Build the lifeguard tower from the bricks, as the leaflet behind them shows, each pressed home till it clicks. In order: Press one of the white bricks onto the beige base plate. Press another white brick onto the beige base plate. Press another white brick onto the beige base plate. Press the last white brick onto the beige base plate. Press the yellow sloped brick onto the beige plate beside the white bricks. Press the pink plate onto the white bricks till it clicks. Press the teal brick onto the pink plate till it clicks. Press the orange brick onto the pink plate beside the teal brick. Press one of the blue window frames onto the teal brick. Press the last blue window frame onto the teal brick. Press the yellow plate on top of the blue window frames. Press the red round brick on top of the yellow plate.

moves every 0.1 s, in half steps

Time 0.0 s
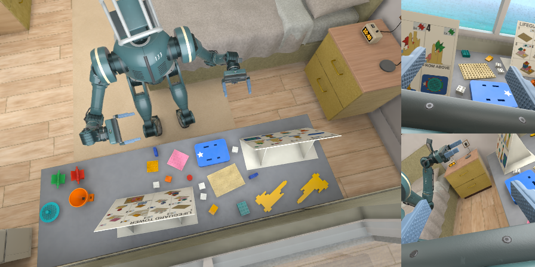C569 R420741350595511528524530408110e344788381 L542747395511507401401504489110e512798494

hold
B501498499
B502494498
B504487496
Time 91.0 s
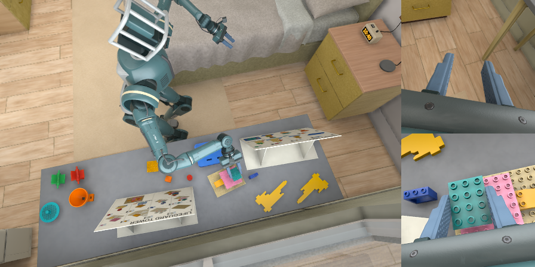C569 R540798302530569434409500459046e457750307 L545773499578557474469500405039e448734566

R503514501498498501500
R501518502
R500518500
R500512500
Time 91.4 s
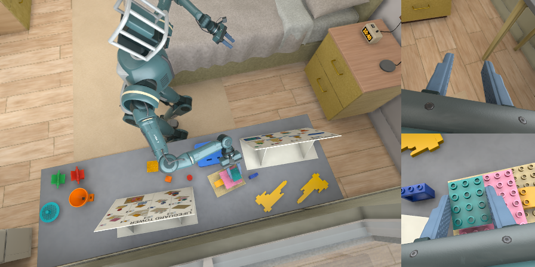C569 R541802302530568433409499458046e458751307 L545773499578557474469500405039e448734566

R500506500
hold
hold
hold
R500506500
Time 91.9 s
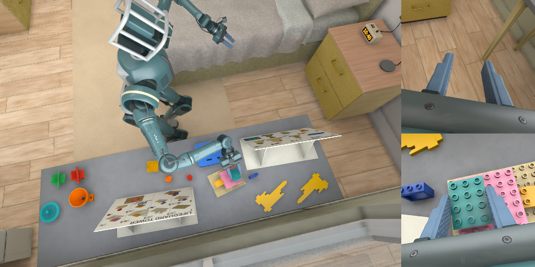C569 R541802302530568433409500458046e458751307 L545773499578557474469500405039e448734566

R502510499
R502512499
R500512500
R498520501503500501500
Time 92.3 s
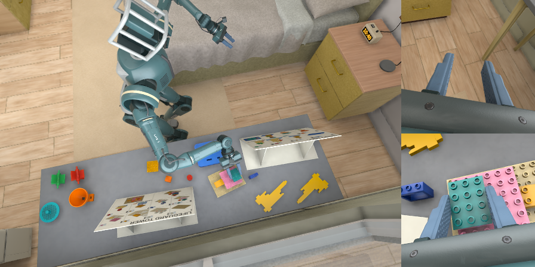C569 R541803302530568433409500459046e458752308 L544773499578557474468500405039e448734566

R496528500505500504500
R494538502506500506500
R494544502
R493546500507500507500
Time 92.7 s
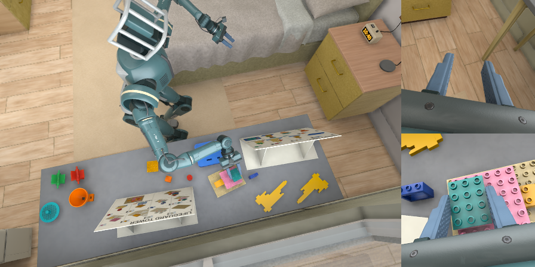C569 R541804302531567433409501459046e458752308 L544773499578557474468500405039e448733566

hold
hold
R493546500
R491550501
R491552501
R491556501509500511500
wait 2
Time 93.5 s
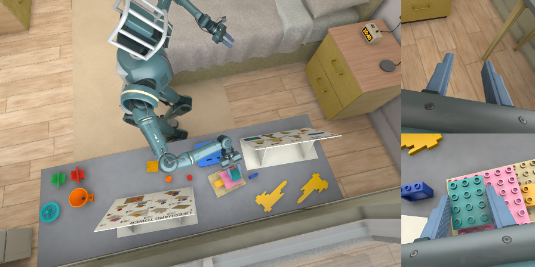C569 R541804302531568433409501459046e458752308 L544773499578557474468499405039e448734566

R496528500504500507510
R500504500502500503507e501490497
R500490500501500502500
R502468499
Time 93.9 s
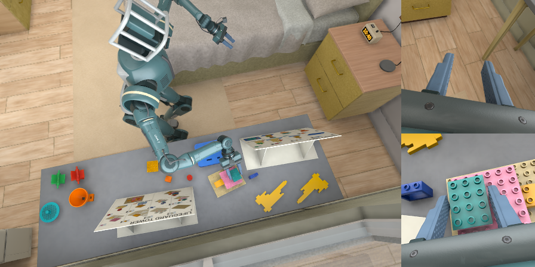C569 R541804302530568433409500459053e458751307 L545773499578557474468500405039e448734566

R498472501
R499476498
R500484500
hold
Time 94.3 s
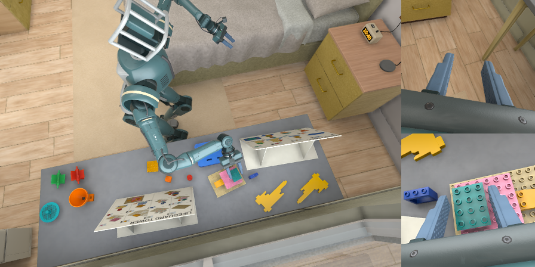C569 R541798302530568433409500459053e458749307 L545773499578557474469500405039e448734566

hold
hold
hold
R502502499500500500460
R503504501498500501460
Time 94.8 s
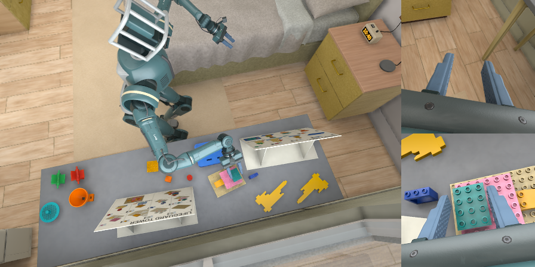C569 R541798302530568433409500459050e458749307 L545773499578557474469500405039e448734566

R503504501498500501460
R500504500500500500460
R499504498
R500506500
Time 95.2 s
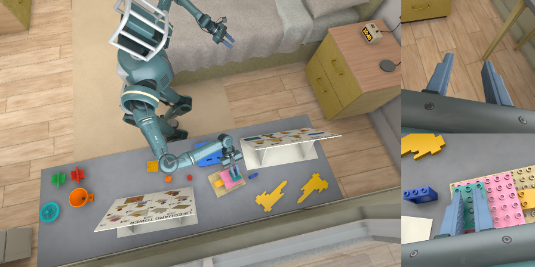C569 R541799302530568433409500459009e458750307 L545773499578557474468500405039e448734566

R500512500
R500516500
R497520499501500502500
R496526498503500505500
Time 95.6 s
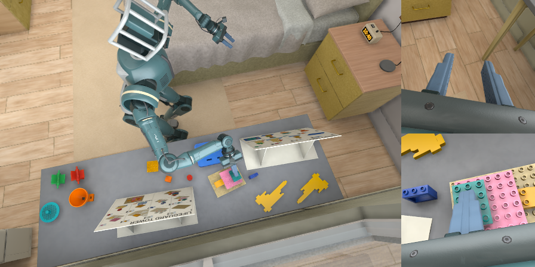C569 R541800302530568433409500459000e458750307 L544773499578557474468500405039e448734566

R496534498
R493542497504500507500
R493548497507500507500
R492556498508500509500
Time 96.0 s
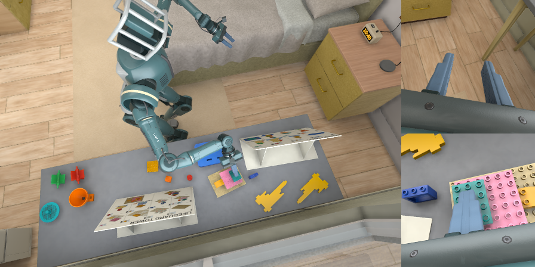C569 R541800302530568433409500459000e459751307 L544773499578557474468499405039e448734566

R491564496509498511500
R491570496
R489568498
R504508495501500502505
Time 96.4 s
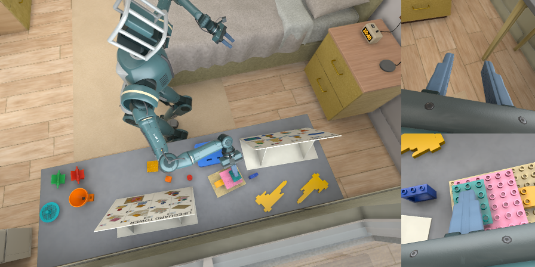C569 R541801302530568433409500459000e458751307 L544773499578557474469499405039e448734566

hold
R504508495503500501500
R499508498
hold
R497506499
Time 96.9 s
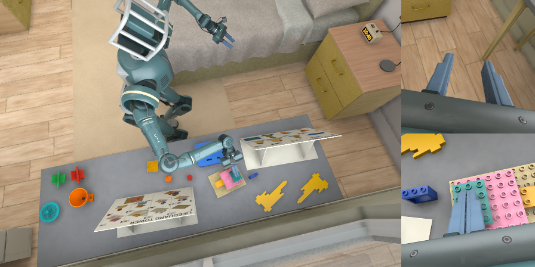C569 R542801302530568433409500459000e459751308 L545773499578557474468500405039e448734566

R496502500
R493498500 L500502500
hold
hold
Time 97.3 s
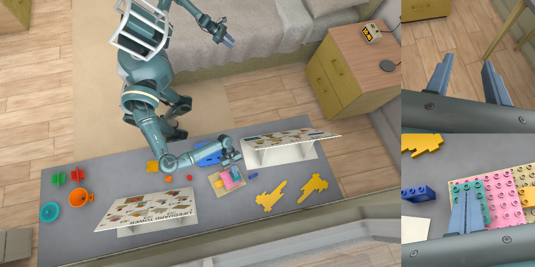C569 R541801301530569434409500459000e458750307 L545773499578557474468500405039e448734566

hold
R501496502
R501490502
R500484500
